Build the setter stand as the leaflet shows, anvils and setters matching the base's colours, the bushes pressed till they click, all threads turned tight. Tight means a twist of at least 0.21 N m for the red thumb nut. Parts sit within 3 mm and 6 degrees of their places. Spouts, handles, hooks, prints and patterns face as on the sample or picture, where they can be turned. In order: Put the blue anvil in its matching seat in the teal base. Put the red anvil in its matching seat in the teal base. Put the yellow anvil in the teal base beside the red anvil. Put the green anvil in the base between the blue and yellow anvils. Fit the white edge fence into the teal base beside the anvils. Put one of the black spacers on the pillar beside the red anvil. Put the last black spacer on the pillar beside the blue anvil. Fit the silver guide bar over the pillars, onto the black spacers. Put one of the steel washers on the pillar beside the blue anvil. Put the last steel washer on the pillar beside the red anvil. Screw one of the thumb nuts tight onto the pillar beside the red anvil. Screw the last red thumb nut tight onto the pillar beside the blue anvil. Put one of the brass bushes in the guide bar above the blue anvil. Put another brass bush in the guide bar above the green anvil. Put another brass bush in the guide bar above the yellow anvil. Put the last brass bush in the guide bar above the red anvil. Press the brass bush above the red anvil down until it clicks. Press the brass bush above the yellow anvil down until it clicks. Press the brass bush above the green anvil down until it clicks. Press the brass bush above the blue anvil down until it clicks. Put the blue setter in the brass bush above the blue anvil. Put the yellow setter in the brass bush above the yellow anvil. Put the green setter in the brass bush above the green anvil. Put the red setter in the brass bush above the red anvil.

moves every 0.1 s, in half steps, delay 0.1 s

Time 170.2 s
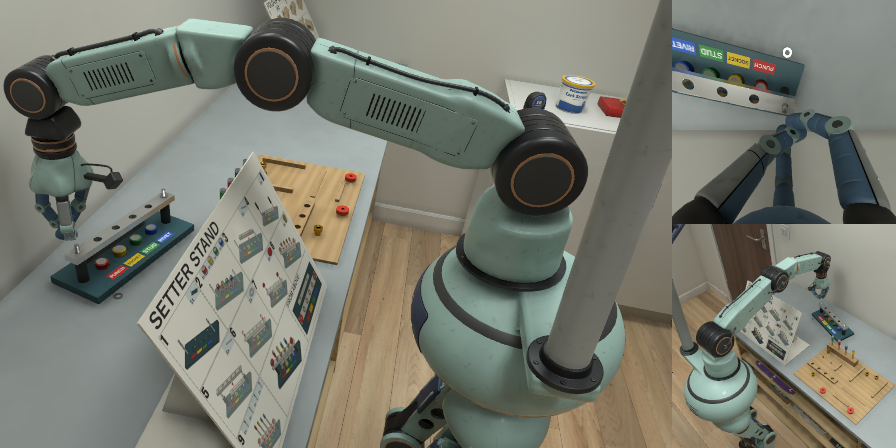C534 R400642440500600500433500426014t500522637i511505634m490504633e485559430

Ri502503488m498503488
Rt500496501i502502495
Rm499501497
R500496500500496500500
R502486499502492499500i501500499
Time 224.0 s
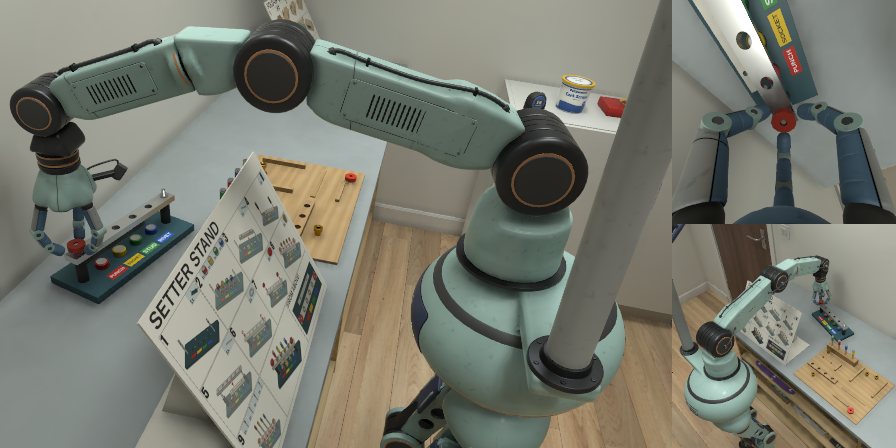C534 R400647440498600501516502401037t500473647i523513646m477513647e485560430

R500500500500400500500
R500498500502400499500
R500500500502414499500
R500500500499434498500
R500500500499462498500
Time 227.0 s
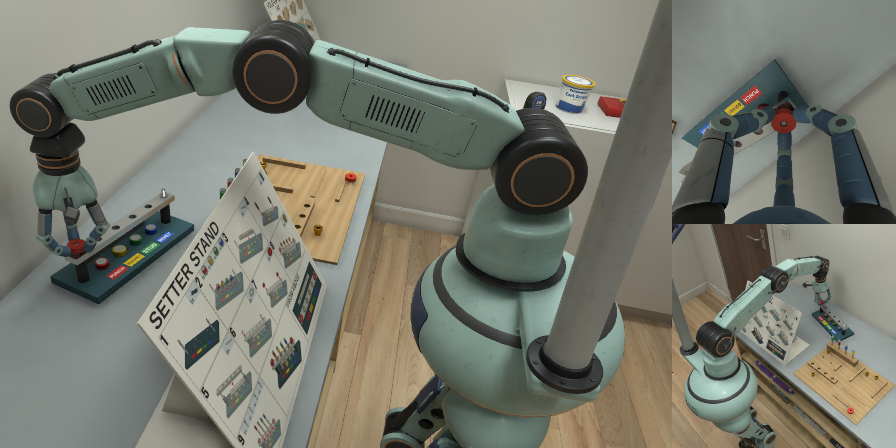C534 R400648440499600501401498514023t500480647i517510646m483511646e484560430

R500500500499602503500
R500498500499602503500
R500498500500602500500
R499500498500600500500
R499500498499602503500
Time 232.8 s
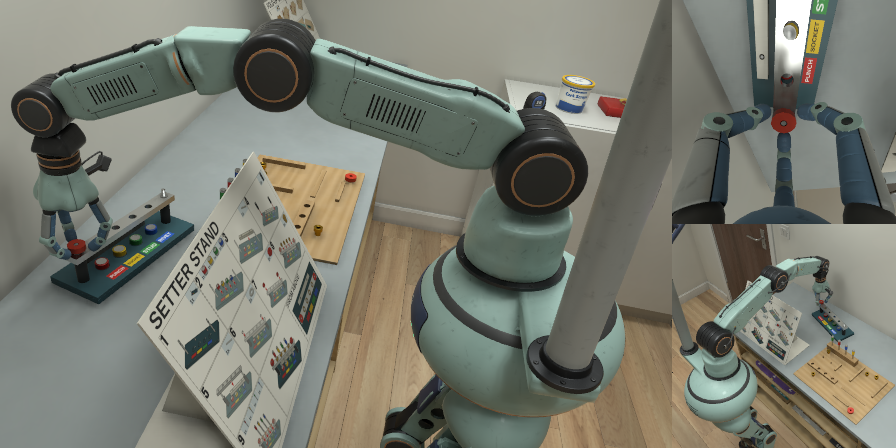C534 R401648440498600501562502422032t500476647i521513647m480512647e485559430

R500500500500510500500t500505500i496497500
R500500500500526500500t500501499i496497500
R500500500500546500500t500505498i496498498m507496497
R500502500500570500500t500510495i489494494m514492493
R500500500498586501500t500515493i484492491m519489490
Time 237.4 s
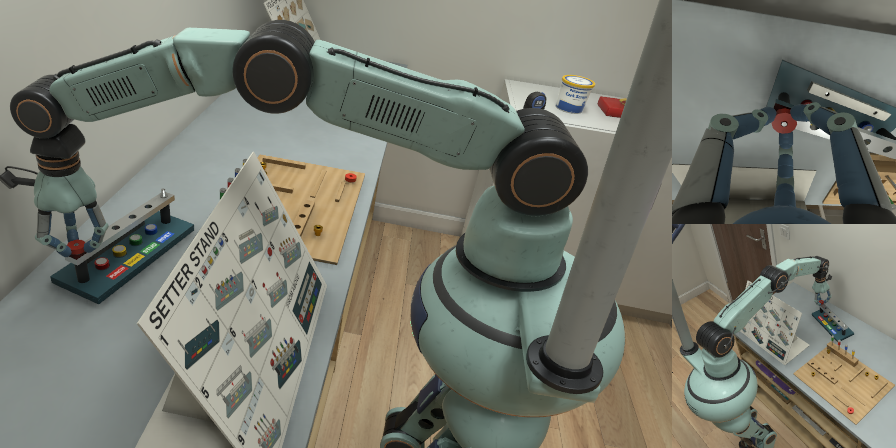C534 R400648440498600502560500580022t500481646i518507645m485512647e484560430

R503498501499538503500t501517492i474498487m518479486
R502498499501536502500
R500498500500526500500t501517492i473499487m517478486
R500498500500516500500
Rt501517492i473500487m517477486
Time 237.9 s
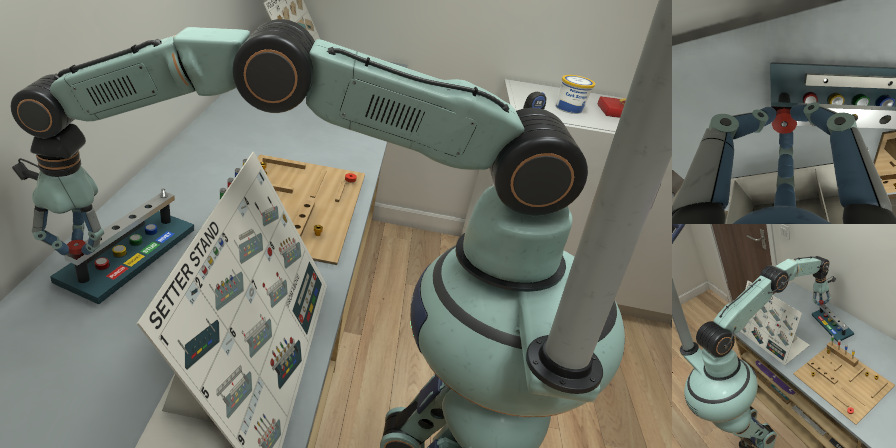C534 R400648440498600501581501558022t500481646i518507645m485512647e484560430

R502498499500504500500
hold
hold
Rt500509496i488497495m511490494
Rt500500499i499500500m501500500
R502498499502496499500t500498500i502501500m498501500
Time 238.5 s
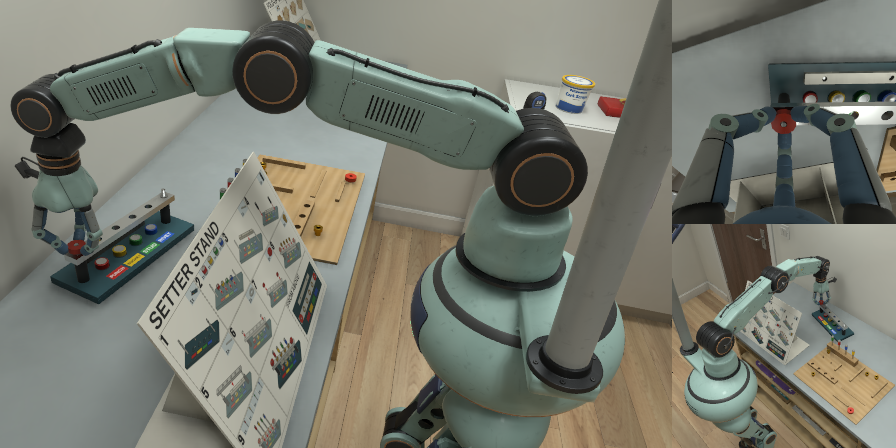C534 R400648440498600501583501555022t500481646i517508646m483511647e484560430

R501500497502490499500t500496500i503503500m496501500
R501500497500474500500t500495500i504504500m494502500
R500500500500456500500t500495500i505505500m495502500
R500500500500438500500t500497500i503504500
R500500500500426500500i501502500m499500499
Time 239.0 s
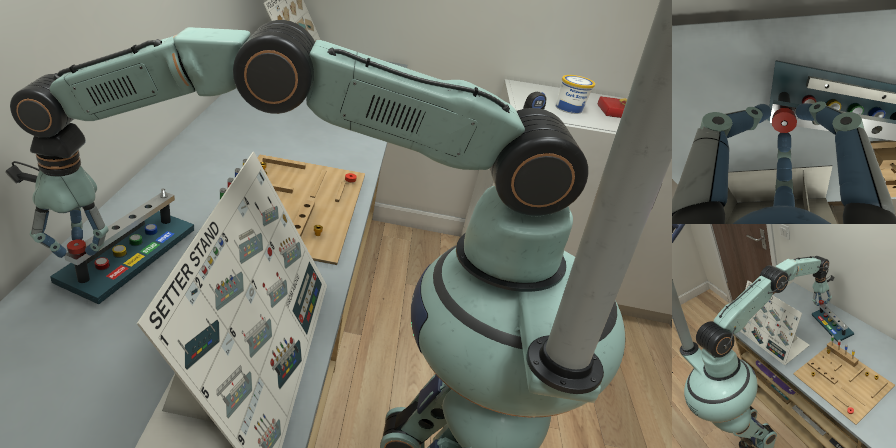C534 R401648440498600501571500570035t500474647i522511646m478513647e484560430

R500500500502422499500
R500500500502422499500
R500500500501422497500
R498500501499422498500
R500500500500426500500
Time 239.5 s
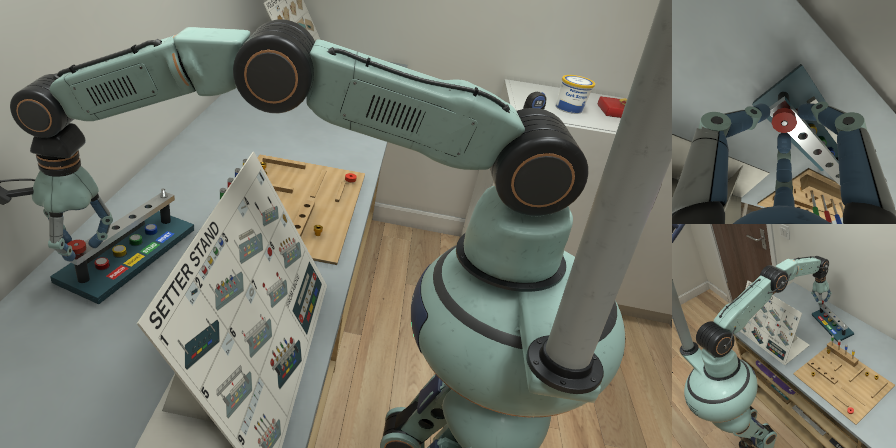C534 R401648440498600502498498600037t500473646i523513646m477514646e484560430

R500500500500436500500
R500498500502462499500
hold
R500500500500498500500
hold
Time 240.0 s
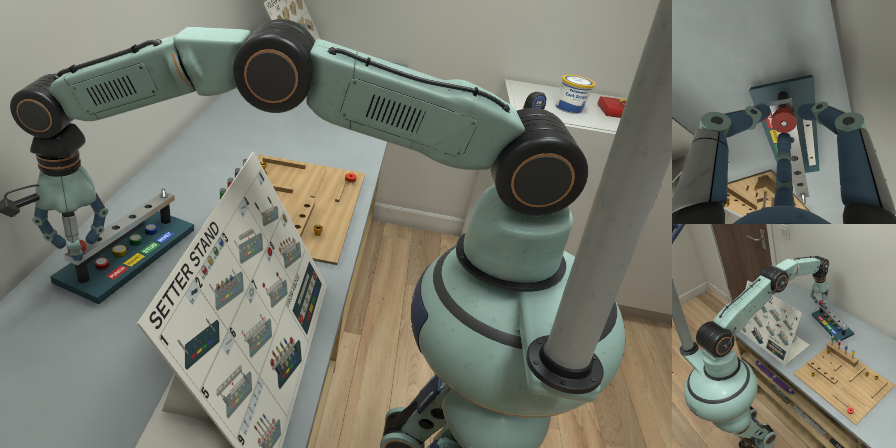C534 R400648440498600502461497592037t500473646i523513646m477514646e485559430

hold
Rt500505500i496498500m504497500
R500500500500502500500i492495500m508495500
R500500500500504500500t500505500i497498500m503498500
R500500500500508500500t500505500i496498500m504498500
R500500500500512500500t500501500i499499500m501499500
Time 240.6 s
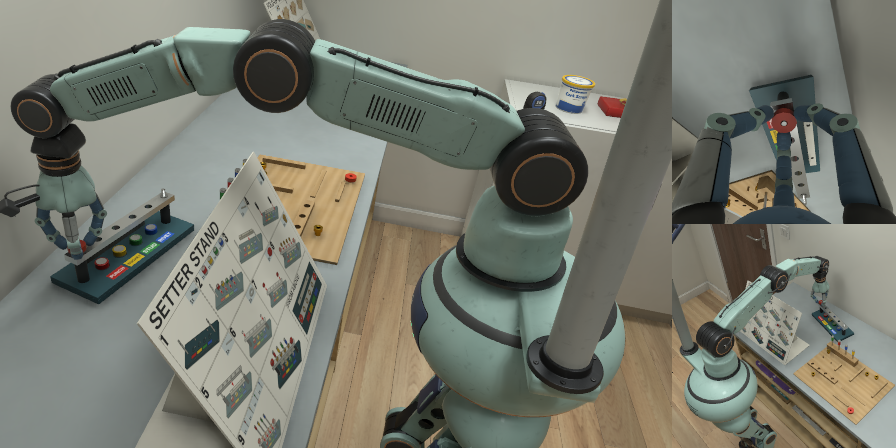C534 R401648440498600502462498593027t500478646i519511647m481511647e485559430

R500500500500516500500t500506497i490494496m510494496
R500500500500522500500t500513493i482490490m518489490
R500500500498528501500t500517491i477488486m522486486
R499498498498532501500
R499498498500534500500m519485487
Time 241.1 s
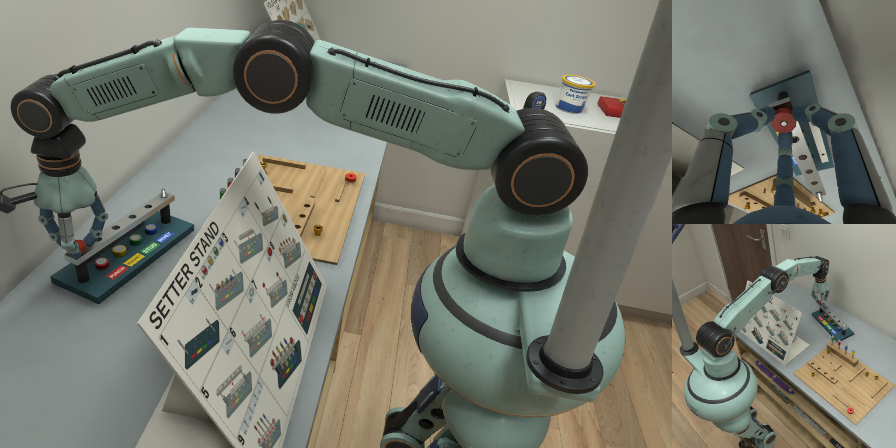C534 R401648440498600502477498597023t500480646i518509646m484511646e485560430

R497498499500534500500i477491487m517483487
R497498499501534502500i476493487m516482488
R497498499501534502500
R497498499500534500500i474495487m515480488
R496498502500526500500
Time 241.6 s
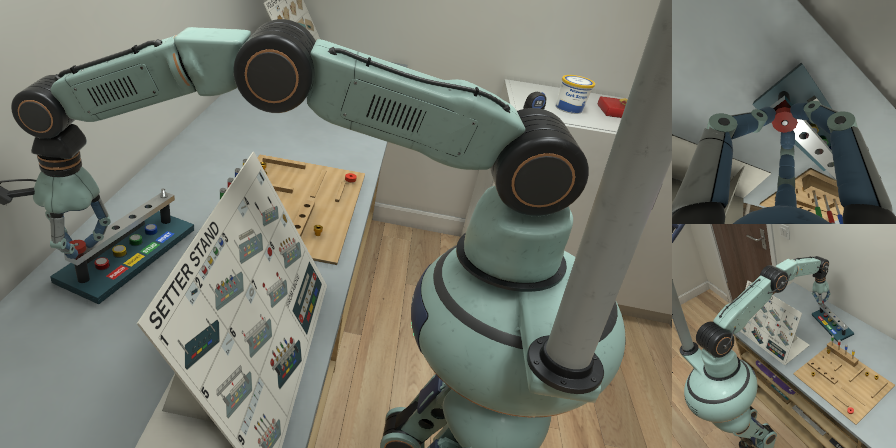C534 R401648440498600502511499599023t500481645i520506646m487513645e485560430

R498498501501516502500i473497487m515480488
R500498500501510502500i475499488m516479487
hold
Ri475501488m516478487
hold
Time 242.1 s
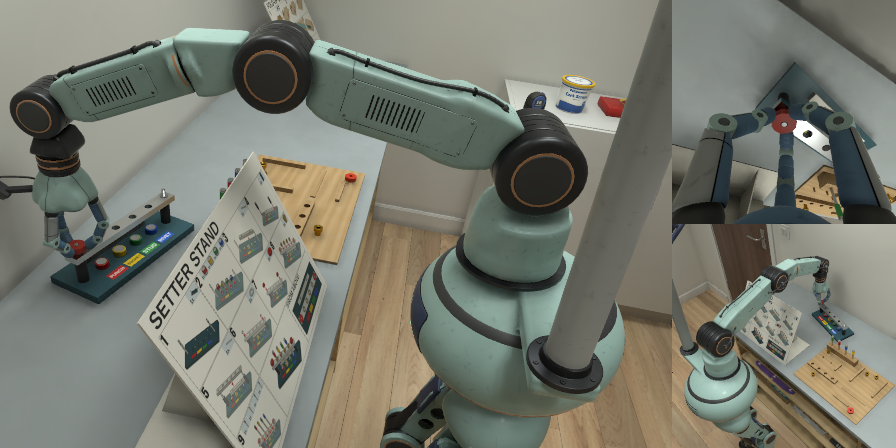C534 R400648440498600502524499597022t500481645i518505645m484512646e484560430

Ri474502488m515477486
hold
R500498500498504501500
R501498502498516501500i473503488m516477486
R503498501500530500500
R502498499500536500500
R502498499500538500500
R502498499500540500500t501514493i473504487m516476485
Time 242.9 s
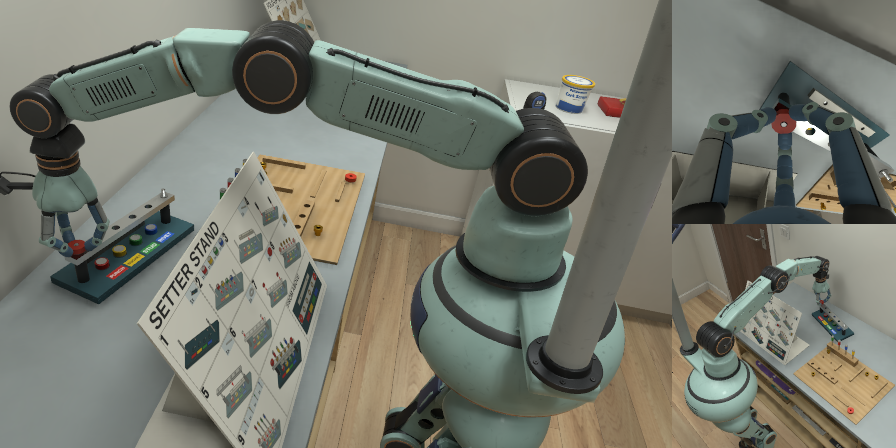C534 R400648440498600502538499593022t500481645i517505645m484511646e484560430

R502498499500538500500
R504498498498538501500
R504498498498536501500
R504498498500528500500i476501488m519480485
R502498499500518500500
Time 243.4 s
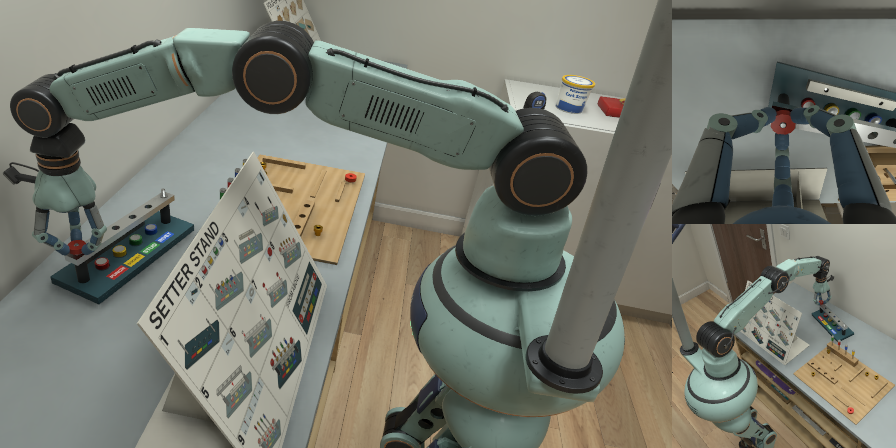C534 R400648440498600501569501572022t500481645i514509645m480508646e484560430

R502498499500510500500
Ri478499489m521481485
hold
hold
R501498497501516502500i479499489m522482485
R500498500501530502500
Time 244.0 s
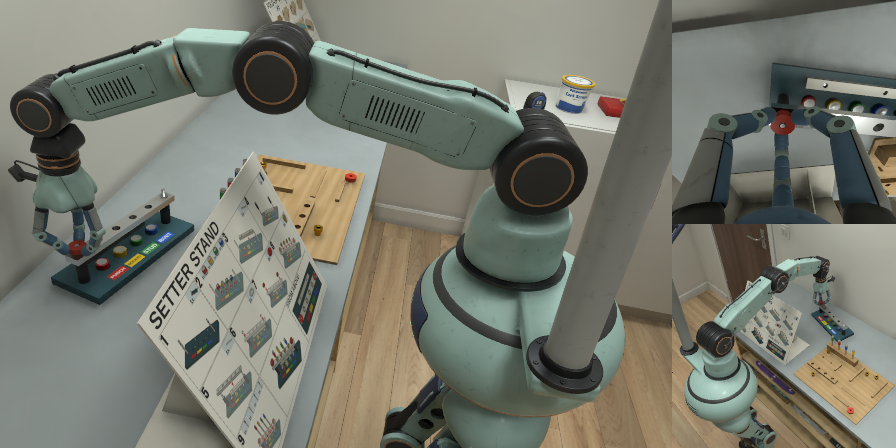C534 R400648440498600501575500567022t500481645i514510645m480508646e484560430

R500498500500534500500
R500498500500536500500
R500498500500536500500
R500498500499534503500
R500500500499526503500t500514494i476503490m519477485
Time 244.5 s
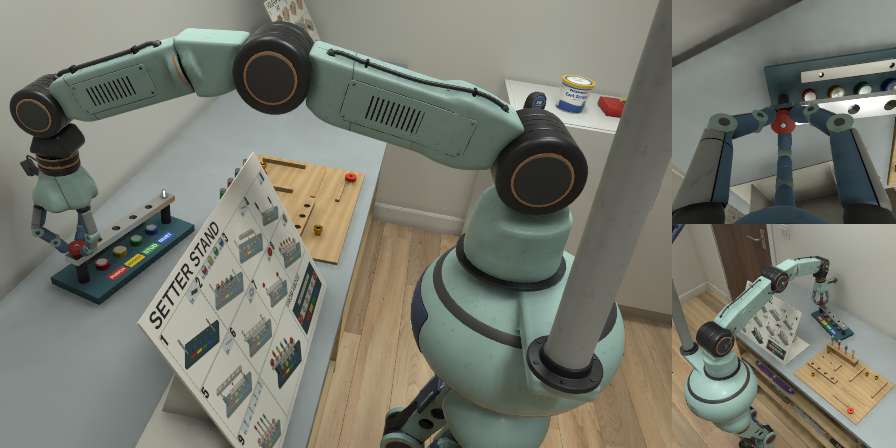C534 R400648440499600502591501542022t500482645i516507645m482512646e484560430

R502498499500518500500
Ri482496491m517476484
R497500499500504500500t500517492i485492492m517476484
hold
Rt500516492i486491492m516476485
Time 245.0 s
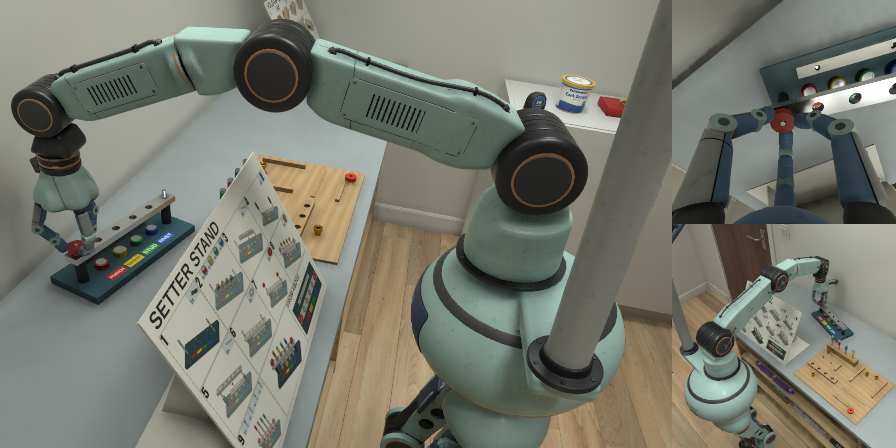C534 R401648440498600501595502530022t500480646i511514645m485511646e485559430

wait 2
Rt500509496i493496496m510489493
Rt500501500i500501500m500501500
R500500500500498500500t500498500i502502500m498501500
R500500500500492500500t500496500i503502500m496501500
R500500500502474499500i503502500m496501500
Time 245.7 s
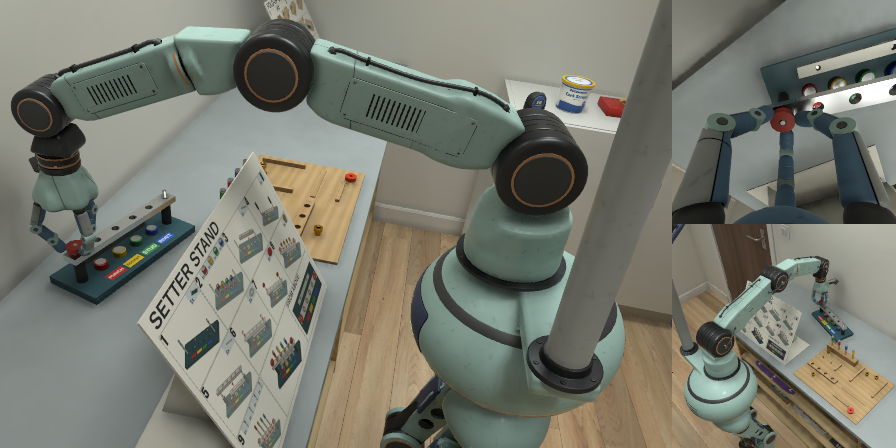C534 R400648440498600501595502531027t500477646i514515645m484513646e485559430

R500500500501454497500
R500500500499436498500i504500501m497501500
R500500500500422500500t500499500i505498501m497500500
R500500500502416499500i505498501
R500500500501414497500i504498501m498499501
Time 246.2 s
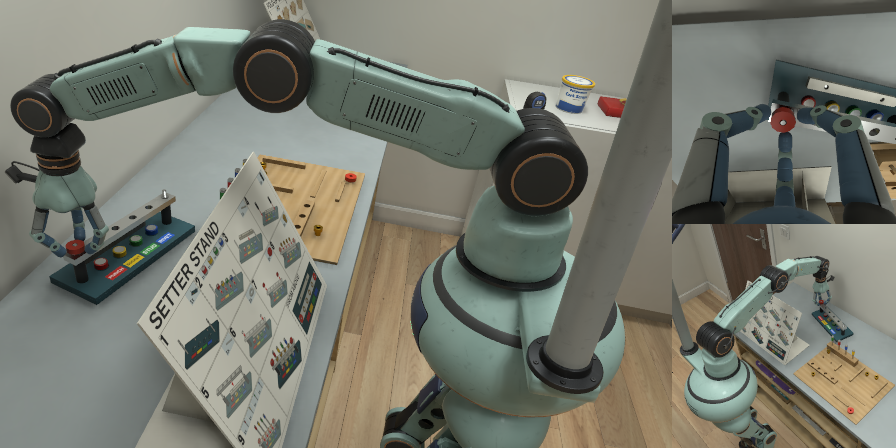C534 R400648440498600501564500577034t500474646i519515646m479514646e485560430

R500500500501414497500
R500500500500416500500
R500500500500422500500i501500500
R500500500500436500500
R500500500500462500500
